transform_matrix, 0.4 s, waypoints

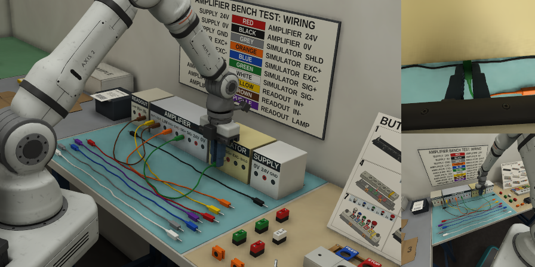R 529 -265 57, 0 0 -100, -46 -89 0, 11. Base. Camera -719 -658 700, 86 31 -40, 35 -94 4
matrix: 0.887 -0.462 0.000 0.529 -0.462 -0.887 0.003 -0.265 -0.002 -0.003 -1.000 0.057; gripper: 0.011
base: 0.000 0.000 0.000

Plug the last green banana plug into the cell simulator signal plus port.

matrix: 0.886 -0.465 0.000 0.532 -0.465 -0.886 0.003 -0.268 -0.001 -0.003 -1.000 0.057; gripper: 0.000
base: -0.001 0.000 -0.001
